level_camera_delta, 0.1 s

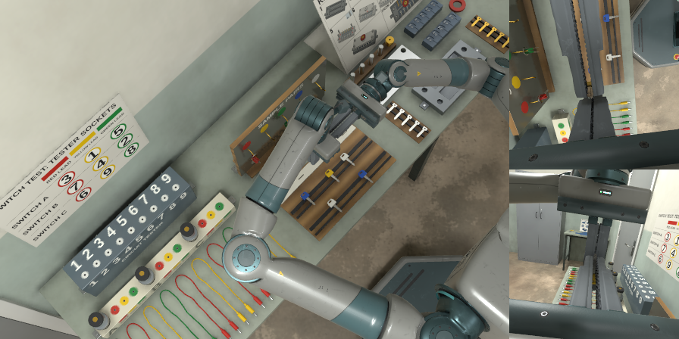R 53 1443 601, -70 0 -71, -71 0 70, 6. L 27 1490 575, 0 100 0, 71 0 -70, 1. Base. Camera 1813, -8 94 34, 100 8 0

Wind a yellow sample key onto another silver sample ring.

R492503492500500500494 L500500500500500500499 B500500500
